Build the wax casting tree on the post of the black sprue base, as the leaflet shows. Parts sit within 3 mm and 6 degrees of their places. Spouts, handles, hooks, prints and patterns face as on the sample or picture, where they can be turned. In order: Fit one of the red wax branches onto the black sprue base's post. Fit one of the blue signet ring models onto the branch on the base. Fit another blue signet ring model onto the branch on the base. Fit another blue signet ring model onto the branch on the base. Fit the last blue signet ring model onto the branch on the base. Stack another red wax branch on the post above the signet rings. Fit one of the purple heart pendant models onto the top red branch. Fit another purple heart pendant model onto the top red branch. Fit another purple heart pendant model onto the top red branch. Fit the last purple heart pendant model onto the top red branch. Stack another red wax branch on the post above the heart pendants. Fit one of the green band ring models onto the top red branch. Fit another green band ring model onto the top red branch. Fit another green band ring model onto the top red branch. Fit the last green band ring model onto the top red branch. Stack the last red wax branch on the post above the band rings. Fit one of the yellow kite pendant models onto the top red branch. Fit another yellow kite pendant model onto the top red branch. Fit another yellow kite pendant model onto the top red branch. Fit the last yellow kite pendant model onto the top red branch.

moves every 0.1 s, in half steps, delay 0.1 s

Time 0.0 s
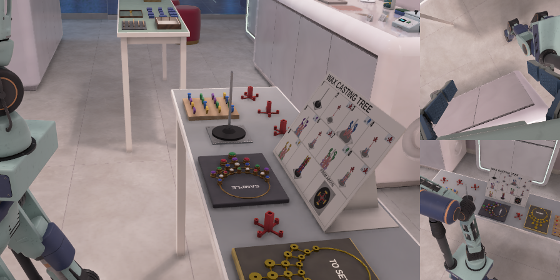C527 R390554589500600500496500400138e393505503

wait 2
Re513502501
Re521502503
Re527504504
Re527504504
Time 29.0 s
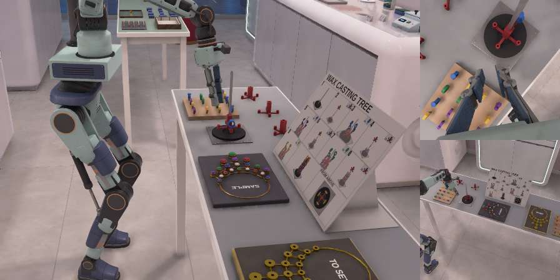C527 R513647626519596482445495417026e421545621

R522502565494536502500e567484542
R522500565494536499500e563488544
R523500562493536497500e559492545
R520502561492536496500e557494546
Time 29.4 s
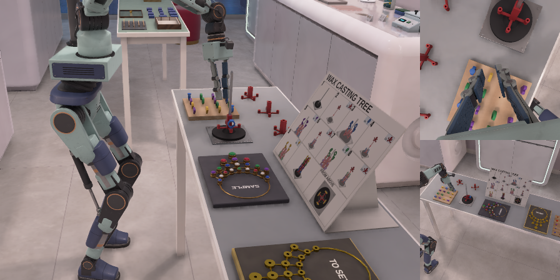C527 R518647640513595473425492435026e436542631

R517504561493534493500e555496545
R515506562493534493500e552500545
R514508563494534492500e553504546
R510512561493534490500e547504545
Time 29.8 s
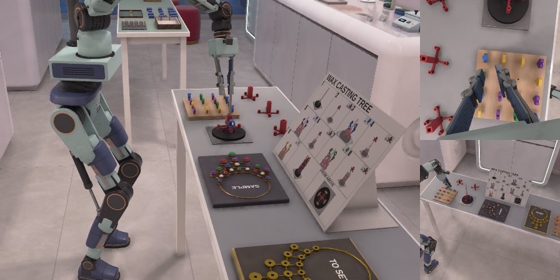C527 R521648652510593465412492454026e445542638

R507512560493534490500e546508546
R501518559495534489500e542512544
R499524552495532489500e538512539
R498528526497520492500e526514521
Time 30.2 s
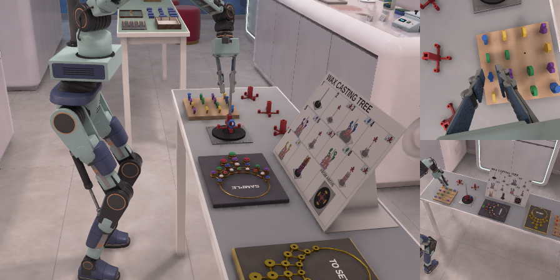C527 R522652665508591459402498478026e455544648

R503530501
R502524489
R502516492
hold
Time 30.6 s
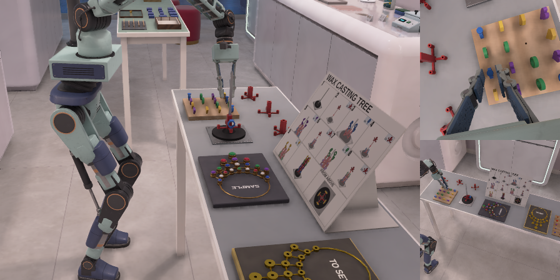C527 R523657666507590457401500484026e459547651

hold
R500500500
hold
R500500500500500500485
hold
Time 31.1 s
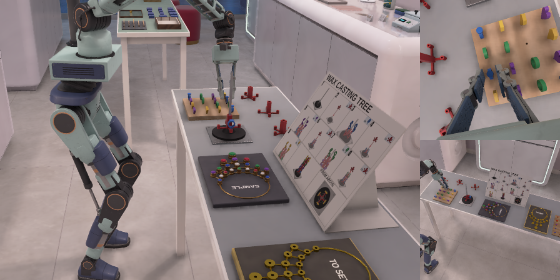C527 R523658665507590458401500484025e459547650

hold
hold
R500496500
R500476500
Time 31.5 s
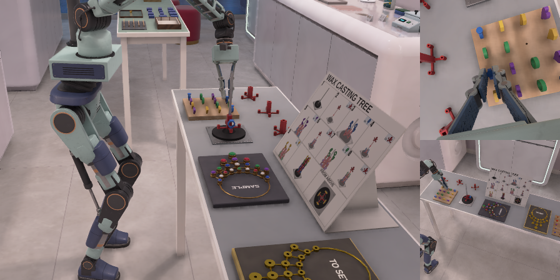C527 R523658665507590458401500484013e459547650

R501452494
R504440466e468472485
R507444435e461478471
R511462408e462488465
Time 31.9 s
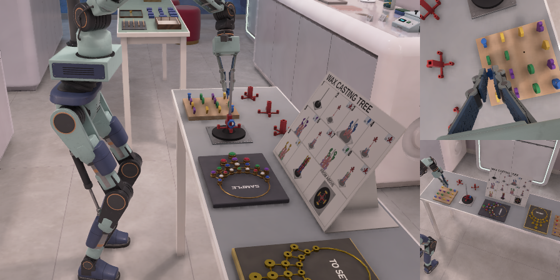C527 R523646658507590458401500484013e453541648

R513478397e468498464
R514494392e474508462
R514500389e480514463
R514502389e483518463
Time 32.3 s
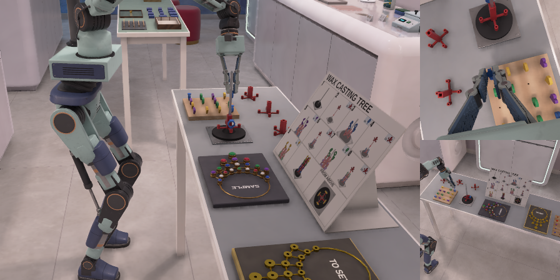C527 R526644635507590458401500484013e447543639

R514500389498500501500e485520467
R514502389e489524469
R514504396e491526472
R512512410e495530475
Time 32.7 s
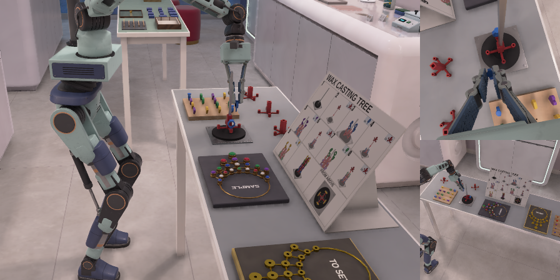C527 R529644611506590458401499484013e444548632

R509522434
R506518462
R502510489
hold
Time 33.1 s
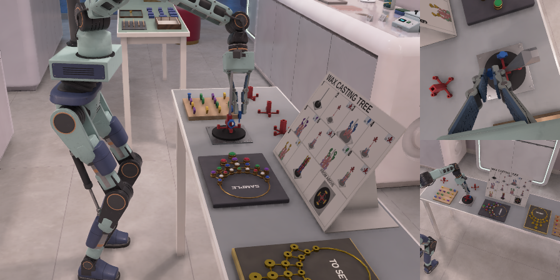C527 R530648602506590458401499484013e444552630

hold
R500500500
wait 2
R501504502
R501508502
